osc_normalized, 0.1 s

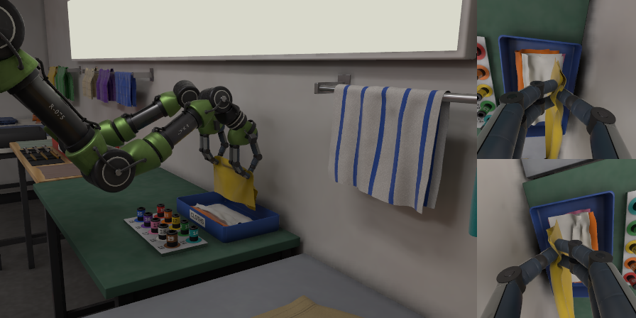R 720 -160 176, 14 -1 -99, -98 10 -14, 0, tips 0 -7 145, 12 6 146, -12 6 146. L 720 25 181, 14 0 -99, 99 1 14, 0, tips 0 7 146, 12 -7 147, -12 -5 147. Base. Camera 26 -1205 487, 52 82 -21, 84 -54 0

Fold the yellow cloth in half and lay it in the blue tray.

[0.005, 0.002, -0.006, 0.001, -0.018, 0.000, 1.00, 0.000, 0.000, 0.000, 0.000, 0.000, 0.000, 0.000, 0.000, 0.000, 0.014, 0.002, -0.006, 0.001, -0.018, 0.000, 1.00, 0.000, 0.000, 0.000, 0.000, 0.000, 0.000, 0.000, 0.000, 0.000, 0.000, 0.000, 0.000]
